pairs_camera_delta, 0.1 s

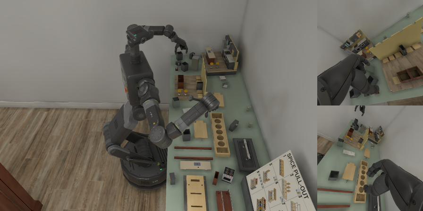R 283 41 1365, 5 70 71, 36 -68 64, 31, tips 15 22 124, 24 67 125, 6 69 126, -10 40 67, -22 39 60. L 189 -443 1967, 4 72 69, -99 11 -6, 48, tips 15 -3 124, 15 -90 125, 6 -44 74, -10 -40 66, -21 -39 59. Base. Camera 2124, -3 -72 -69

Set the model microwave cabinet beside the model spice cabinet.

R: position x=-10 y=+16 z=+31 rotation rx=+0.1 ry=-12.6 rz=-12.2 grip=-12 thumb thumb_x=+0 thumb_y=+9 thumb_z=+0 index index_x=+0 index_y=-4 index_z=+0 middle middle_x=+0 middle_y=-5 middle_z=+0 ring ring_x=+0 ring_y=+0 ring_z=+0 little little_x=+0 little_y=+0 little_z=+0 | L: position x=+0 y=+0 z=+0 thumb thumb_x=+0 thumb_y=+0 thumb_z=+0 index index_x=+0 index_y=+0 index_z=+0 middle middle_x=+0 middle_y=+0 middle_z=-1 little little_x=+0 little_y=+0 little_z=+0 | base forward=+0 left=+0 turn_left=+0.0
